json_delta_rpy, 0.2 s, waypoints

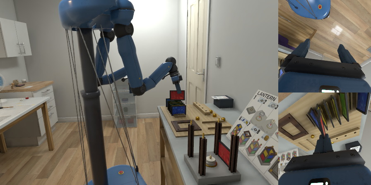R 489 -157 179, 23 -14 -96, 55 84 1, 5. L 271 244 110, 0 0 -100, 0 100 0, 94. Base. Camera -248 -1283 512, 34 91 -24, 93 -36 -5

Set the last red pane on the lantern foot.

{"right": {"position": {"x": -18.1, "y": -53.0, "z": 4.6}, "rotation": {"roll": -1.6, "pitch": -1.3, "yaw": -6.0}, "grip": 0.00}, "left": {"position": {"x": 0.2, "y": 0.3, "z": -0.2}}, "base": {"forward": 0.1, "left": 0.1, "turn_left": 0.0}}
